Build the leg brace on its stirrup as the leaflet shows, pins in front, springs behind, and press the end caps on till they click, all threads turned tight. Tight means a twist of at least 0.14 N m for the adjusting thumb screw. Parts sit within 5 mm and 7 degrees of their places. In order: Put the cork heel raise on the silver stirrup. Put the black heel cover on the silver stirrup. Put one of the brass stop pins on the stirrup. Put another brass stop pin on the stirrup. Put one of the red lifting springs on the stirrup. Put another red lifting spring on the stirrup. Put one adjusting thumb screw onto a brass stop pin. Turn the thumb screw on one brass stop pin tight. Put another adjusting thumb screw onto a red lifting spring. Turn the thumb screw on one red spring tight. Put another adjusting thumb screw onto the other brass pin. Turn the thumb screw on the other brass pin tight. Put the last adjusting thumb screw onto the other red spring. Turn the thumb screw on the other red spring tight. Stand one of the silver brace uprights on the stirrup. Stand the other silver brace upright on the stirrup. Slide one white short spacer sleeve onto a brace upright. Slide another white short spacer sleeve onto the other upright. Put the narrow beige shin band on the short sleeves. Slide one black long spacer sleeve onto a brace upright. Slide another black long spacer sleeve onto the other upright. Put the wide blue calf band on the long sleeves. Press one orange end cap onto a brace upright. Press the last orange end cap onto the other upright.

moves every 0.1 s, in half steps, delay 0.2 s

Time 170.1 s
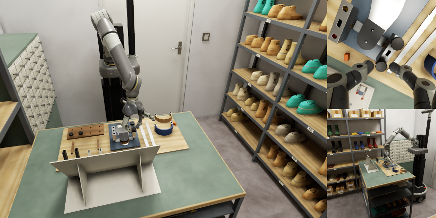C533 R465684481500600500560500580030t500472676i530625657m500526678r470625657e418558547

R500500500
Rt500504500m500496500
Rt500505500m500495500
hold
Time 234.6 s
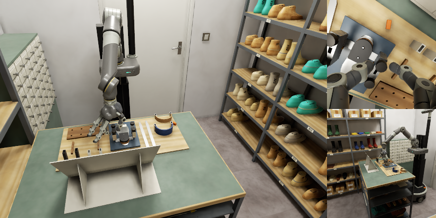C533 R438683474500600500441500420031t500472676i530622660m500526678r470624657e430555552

R500498500500400500500
R500500500500400500500
R500500500500398500500
R500500500501400501500
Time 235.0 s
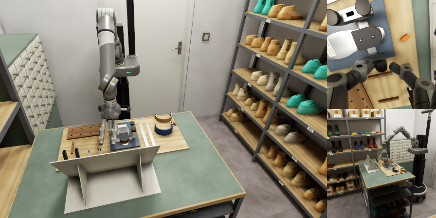C533 R439683473500600500515500401031t500472676i530622660m500526678r470624657e422554551

R500500500501400501500
R501500501500406500500
R501500501501418499500
R500500500500444500500
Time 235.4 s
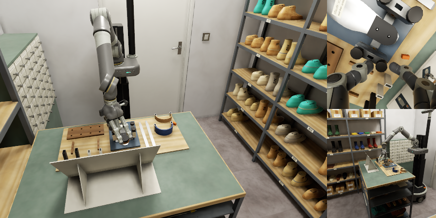C533 R439683473499600500580500440031t500472676i530622660m500526678r470624657e416555550

R500500500500476500500
R500500500
hold
Rt500505500i500503497m500495500
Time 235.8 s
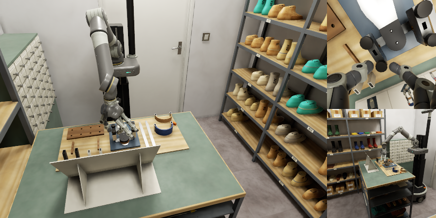C533 R439683474500600500596500471031t500472676i530622660m500526678r470624657e413556549

hold
Rt500505500m500495500
Rt500505500m500495500
Rt500501500m500495500
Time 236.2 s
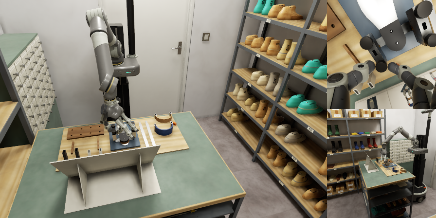C533 R439683474500600500595500470022t500476676i530621660m500521678r470624657e413556549

Rt500503499i500503497m500495498r500499501
Rt500505498i500499500m500491497r500494505
Rt500508497i500495504m500489495r500493506
R500500500500516500500i500493505r500492506
R500500500500546500500t500509497i500494504m500488496r500492506
R500498500500572500500i500496503r500492506
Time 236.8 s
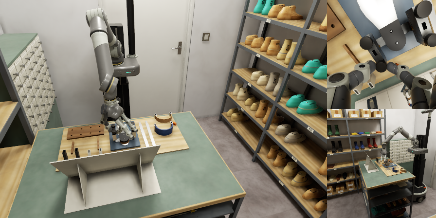C533 R439683474500600500595500469020t500477676i530615665m500520678r470619662e414556549

R500498500500590500500r500492505
R500500500500600500500i500502499r500492505
R500498500500602500500i500501499r500492505
R499498499500600500500r500492505
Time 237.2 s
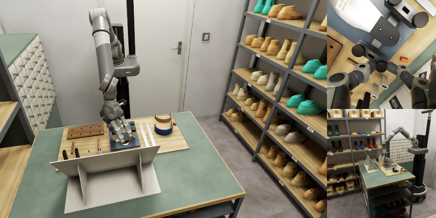C533 R439684473500600500561500421019t500477676i530608670m500520678r470609668e420555550

R499500499500600500500r500492505
R499500501499602501500i500497502r500493504
R499500501499602501500i500495503
R499500501500600500500
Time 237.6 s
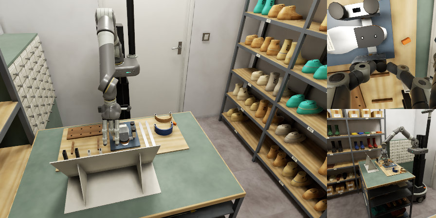C533 R439684473500600500488500401019t500477676i530608670m500520678r470600674e427555551

R499500501500600500500i500498501r500499500
R499500501500602500500i500498501
R499500501500602500500
R499500501500600500500t500508498i500498501r500498501e530506505
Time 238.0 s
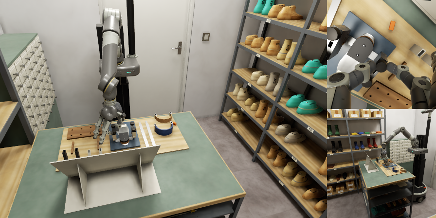C533 R439684473500600500421500439019t500477676i530603673m500520678r470597676e435555553

R499500501500600500500
R499500501500602500500
R499500501500602500500t500508497i500498501
R500500503500600500500
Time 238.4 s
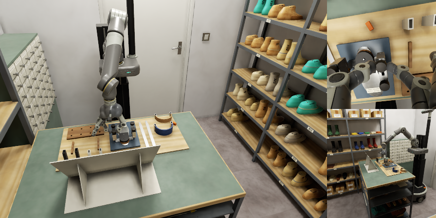C533 R438684474500600500401500513019t500477676i530602674m500519678r470595676e443557554

R500500503500600503500
R500500503501602501500
R501500501500602500500
R500500500500594500500
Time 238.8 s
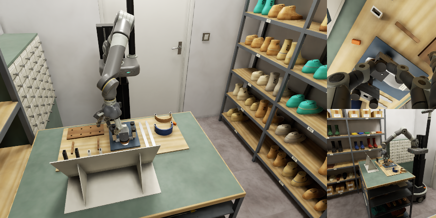C533 R438684474500600500439500579019t500477676i530600674m500519678r470595677e452561556

R500500500500580500500
R500500500499556501500
R500498500499526501500
hold
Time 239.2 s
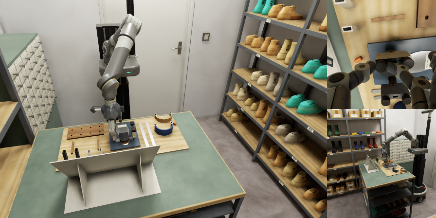C533 R439684474500600500502500600019t500477676i530600674m500519678r470595677e459565557

R499500501
hold
Rt500504499i500499500m500494498
Rt500501500i500499500m500500501
Rt500498500i500501500m500502500
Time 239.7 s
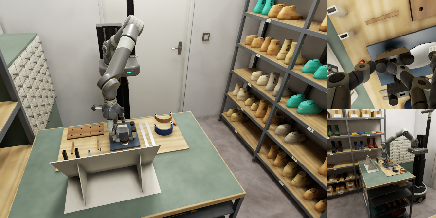C533 R439684474500600499508501600021t500476676i530599675m500520679r470595677e460565557

Rt500497500i500501500m500503500
R500500500t500496499m500504499
Rt500496500m500504500
Rt500498500i500504497m500504500r500505497
Ri500512492r500517491
R500500500500484500500i500518488r500523486
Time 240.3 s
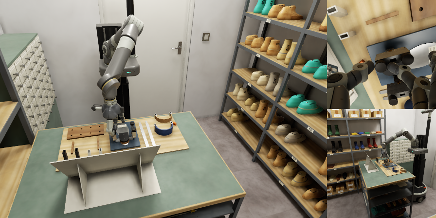C533 R439684474500600499508501600029t500472676i530600674m500524678r470595677e460565557

R500500500500454500500i500516489r500521486
R499500501501426499500i500513490r500511491
R497498500500410500500i500508493r500508493
R499500499500402500500r500505496
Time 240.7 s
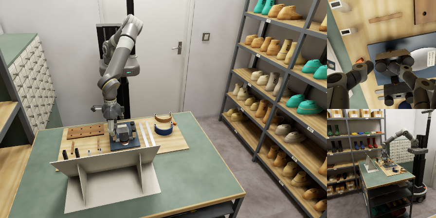C533 R439684474500600500484500599031t500472676i530618663m500526678r470617663e456563556

R500500500500398500500r500504497e454480491
R500500500500398500500r500502498
R499498499500400500500i500501499
R500498500500400500500r500501499
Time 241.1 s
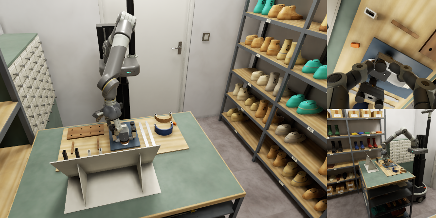C533 R438684474500600500420500560031t500472676i530624657m500526678r470624658e447558555

R501498499500400500500
R500500500500400500500
R499500499500398500500
R500500500501398499500
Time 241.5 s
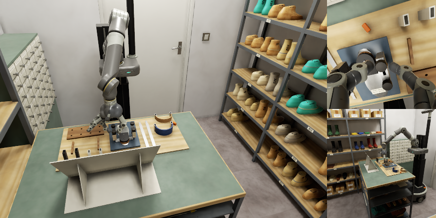C533 R438684474500600500401499486031t500472676i530624657m500526678r470625657e438556554

R500500500501400499500
R500500500500400500500
R500500500500400500500
R500498500500400500500
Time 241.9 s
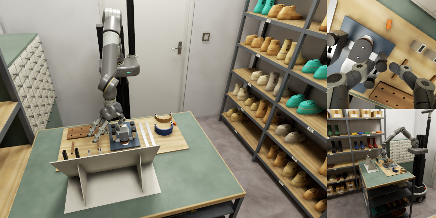C533 R438684473500600500441500420031t500472676i530625657m500526678r470625657e430555552

R501498499500400500500
R501500499500400500500
R500500500500400500500
R500500500501400501500
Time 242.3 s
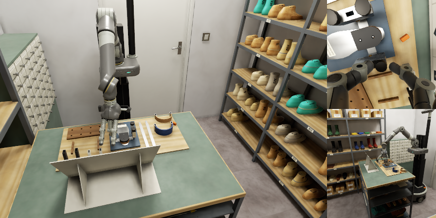C533 R439683473500600500515500401031t500472676i530625657m500526678r470625657e423555551

R501500501501400501500
R501500501500406500500
R499500501501418499500
R499500501501444499500
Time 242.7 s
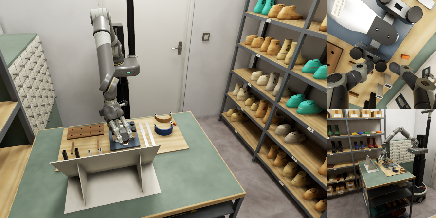C533 R439683473499600500580500440031t500472676i530625657m500526678r470625657e416555550

R500502500500476500500
hold
hold
R500498500t500505500m500495500
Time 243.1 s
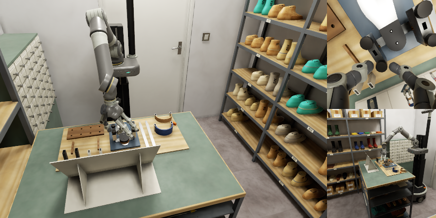C533 R439684474500600500596500471031t500472676i530625657m500526678r470625657e413556549

hold
Rt500505500m500495500
Rt500505500m500495500
Rt500501500m500499500
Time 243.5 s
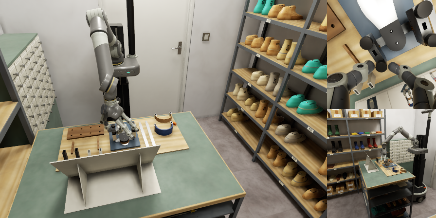C533 R439683474500600500596500470024t500475676i530625657m500522678r470625657e413556549

Rt500503499i500498502m500495498r500498502
Rt500506497i500495505m500490496r500493506
Rt500508497i500493506m500488495
R500500500500516500500i500492506m500489496r500492506
R500500500500546500500i500492506m500489496r500492506
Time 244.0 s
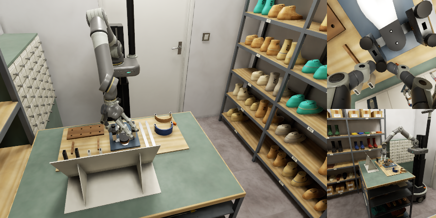C533 R439684474500600500595500470020t500477676i530621660m500520678r470620661e413556549

R500500500500572500500t500508498i500492506r500492506
R500500500500590500500i500492505r500492505
R500500500500598500500i500492505r500492505
R499500499500602500500i500492505r500492505
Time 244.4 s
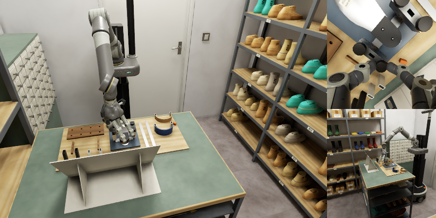C533 R439684473500600500569500427019t500477676i530611668m500520678r470611668e418555550

R499500499500602500500i500492505r500492505
R500500500500600500500i500492505r500492505e527498505
R497500500499600501500i500493504r500493503
R497500500499602501500
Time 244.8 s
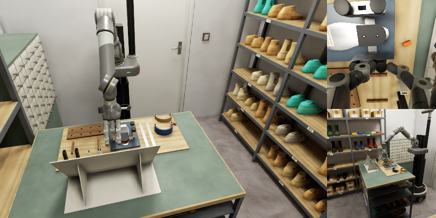C533 R439684473500600500497500400019t500477676i530602673m500520678r470602673e425555551

R499500501500602500500
R499500501500600500500r500497501
R499500501500600500500
R499500501500602500500
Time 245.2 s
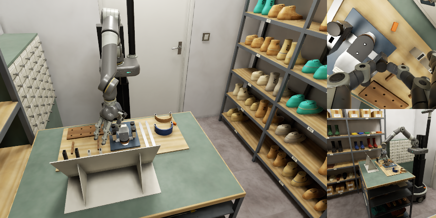C533 R439684473500600500427500431019t500477676i530598675m500520678r470596675e433555552

R499500501499602501500
R499500501499600501500
R499500501500600500500
R499500501500602500500
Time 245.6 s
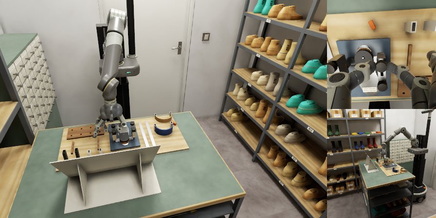C533 R438684474500600500400500503019t500477676i530598676m500520678r470595676e441557554

R499500501500602500500
R500500503500600500500
R500500503501600501500
R500500503501602501500e537518507
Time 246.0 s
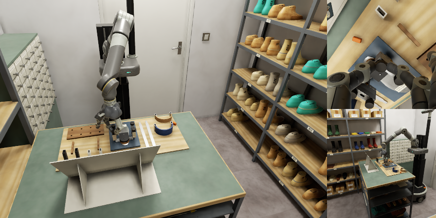C533 R438684474501600500432501573019t500477676i530598676m500520678r470595676e450560555

R500500503499594501500
R500500503499580501500
R501500501500556500500
R500500500500526500500
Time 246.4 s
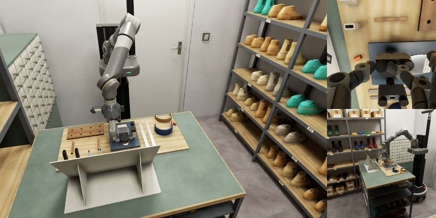C533 R439684474500600499496501600019t500477676i530598676m500520678r470595676e458564557

hold
hold
Rt500506498m500492498
Rt500502499m500497499
Rt500499500m500501500
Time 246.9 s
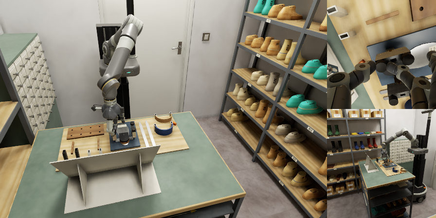C533 R439684474500600499508501600020t500477676i530598676m500520678r470595676e459565557

Rt500498500m500502500
Rt500497500m500503500
Rt500496500m500504500
Rm500503500
Ri500510494r500511494
Ri500516490m500501500r500520489
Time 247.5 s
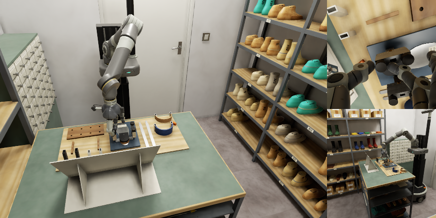C533 R439684474500600499507501600028t500473676i530598676m500524678r470595676e459564557

Ri500520487m500501500r500518490
R500498500500494500500i500516489r500515490
R499500501500470500500i500512491r500512491
R499500501500440500500i500507494r500510492
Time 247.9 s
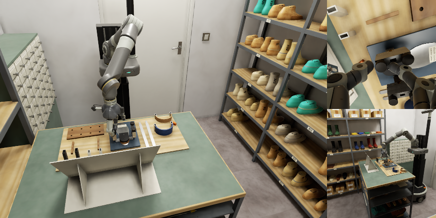C533 R439684474500600499506501600030t500472676i530617664m500525678r470613666e459564557

R500500500501418501500i500505496r500507494
R499500499501404501500r500504497
R499500499501400499500m500501500
R500498500501400499500
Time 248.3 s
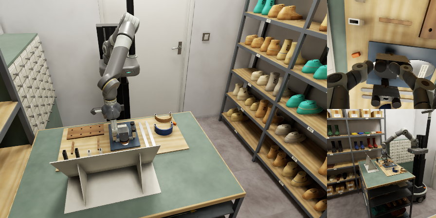C533 R438684474499600500449500586030t500472676i530624657m500525678r470624657e452561556

R500498500500398500500
R500500500500398500500
R499500499500400500500
R499500499501400499500
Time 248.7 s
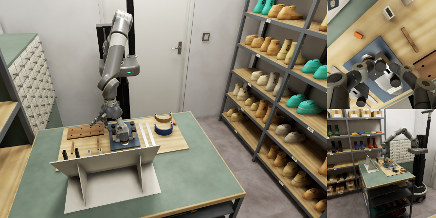C533 R438684474499600500403499524031t500472676i530625657m500526678r470625657e444557554

R500500500501400499500
R501498499500400500500
R501498499500400500500
R500500500501400499500
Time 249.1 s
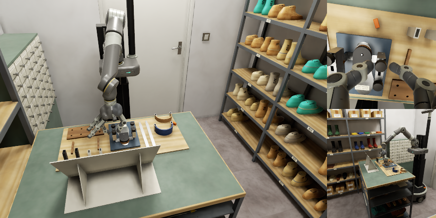C533 R438684473499600500414499449031t500472676i530625657m500526678r470625657e435556553

R500500500501398499500
R500500500500398500500
R500500500500400500500
R500500500500400500500
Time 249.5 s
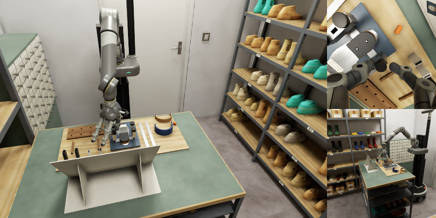C533 R439684473500600500476500403031t500472676i530625657m500526678r470625657e427555551

R500500500500400500500
R500500500500400500500
R501500501501400499500
R501500501503402500500
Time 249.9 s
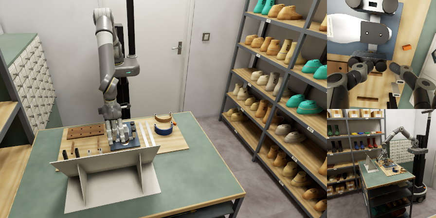C533 R439684473500600499552500414031t500472676i530625657m500526678r470625657e420555550

R500500500500412500500
R500500500500428500500
R499500501500460500500
R500500500500488500500
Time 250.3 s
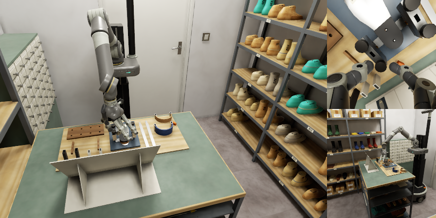C533 R439684474500600500594500465031t500472676i530625657m500526678r470625657e414556549

hold
Rt500505499m500496500
Rt500506499m500495500
Rt500506500
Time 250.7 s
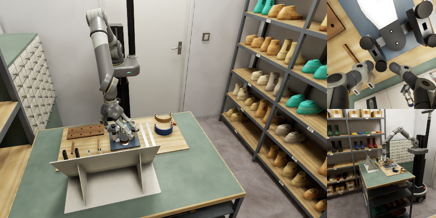C533 R439684474500600500596500471030t500472676i530625657m500526678r470625657e413556549

Rt500505500m500495500
Rt500499500m500495500
Rt500501500m500499500
Rt500504498i500499501m500495498r500499501
Rt500508497i500495504m500492496r500495504
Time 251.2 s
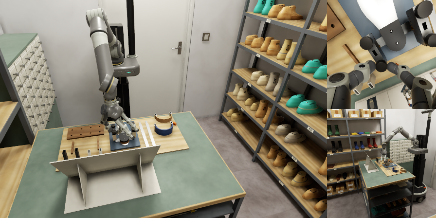C533 R439684473500600500596500470022t500475676i530625657m500521678r470625657e413556549

R500500500500506500500t500510497i500492507m500489496r500491508
R500500500500530500500i500492506
R500498500500560500500i500492506r500492506
R500498500500582500500t500508498i500492506r500492506
R500500500500596500500i500492505r500492506e522496504
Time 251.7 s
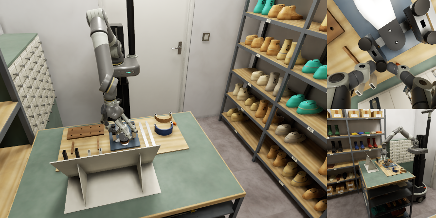C533 R439684474500600500589500455019t500478676i530617664m500520678r470617664e416556549

R500500500500600500500i500492505r500492505
R500500500500600500500i500492505r500495503
R500500500500602500500i500492505r500498501
R499498499500602500500i500492504r500496502
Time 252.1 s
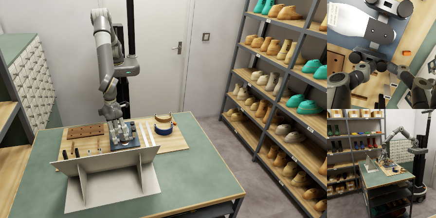C533 R439684474500600500536500407019t500478676i530607670m500520678r470607671e422555550

R499498499499602501500
R500500500499600501500
R499500501500600500500i500496502r500496502
R497500500500602500500
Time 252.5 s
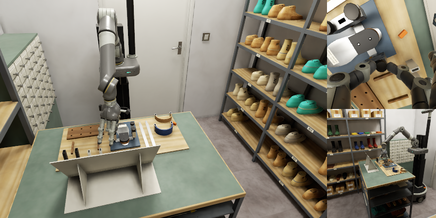C533 R439684473500600500459500409019t500477676i530598675m500520678r470603673e430555552

R497500500500602500500r500496502
R499498501500600500500
R499500501500600500500i500499500r500497501
R499500501499602501500
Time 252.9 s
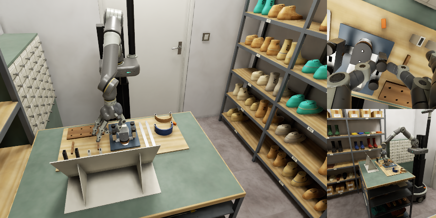C533 R439684474500600500407500465019t500477676i530595676m500520678r470599675e437556553

R499498501499602501500r500497501
R499500501500600500500
R499500501500600500500
R499498501501602501500
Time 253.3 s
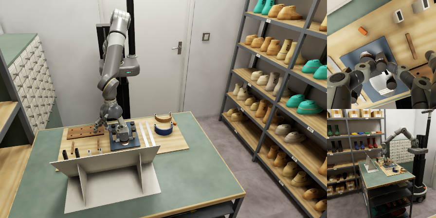C533 R439684474500600500409500541019t500477676i530594676m500520678r470596676e446558555

R500500503501602501500
R500500503500598500500
R500498503500588500500e530514505
R500498503500572500500
